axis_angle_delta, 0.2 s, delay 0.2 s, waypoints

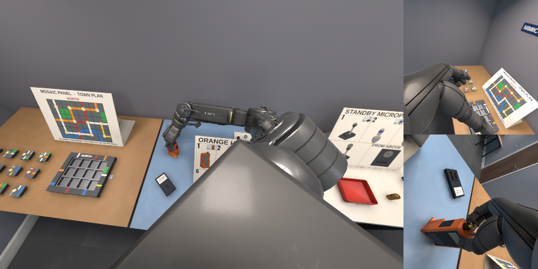R 459 -198 115, 34 11 -94, -32 95 -1, 20, tips 13 21 105, 20 53 105, 5 53 106, -8 34 48, -18 34 43. L 408 314 545, 47 -65 -60, -80 -60 3, 81, tips 13 10 103, 18 -89 104, 3 -89 105, -11 -90 102, -24 -88 86. Base. Head -45 57. Camera 101 -49 737, 38 -39 -84, -71 -70 0

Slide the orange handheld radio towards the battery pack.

right position: 0.0 0.0 0.0; gripper: 4.1; thumb: 0.0 -0.9 0.0; index: 0.0 1.3 0.0; middle: 0.0 1.4 0.0; ring: 0.0 0.0 0.3; little: 0.0 0.0 0.2
left position: 0.1 -0.1 0.0
base: 0.0 0.0 0.0
head: 0.2 -0.1
